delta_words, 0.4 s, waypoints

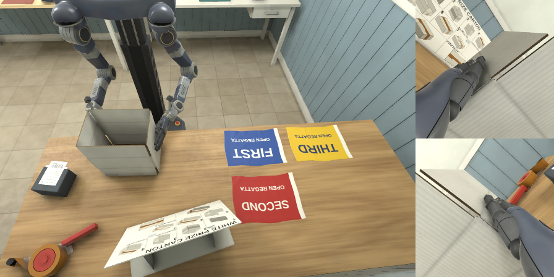R -432 800 532, 93 -5 -37, -37 -8 -92, 30, tips 56 104 74, 27 145 96, 5 154 101, -17 145 97, -40 123 85. L -275 800 542, -89 -6 -46, -46 9 88, 30, tips 56 -104 74, 27 -143 97, 5 -154 102, -17 -145 97, -40 -124 84. Base. Camera 1745, 3 84 54, 100 -3 0

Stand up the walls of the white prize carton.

R right 3 away 2 ccw 2 close 4t500500500i500499501m499493507r499495505l500500501 L left 3 down 1 away 2 cw 2 close 15t500500500i499501501m498508508r499503503l500500500 B500500500
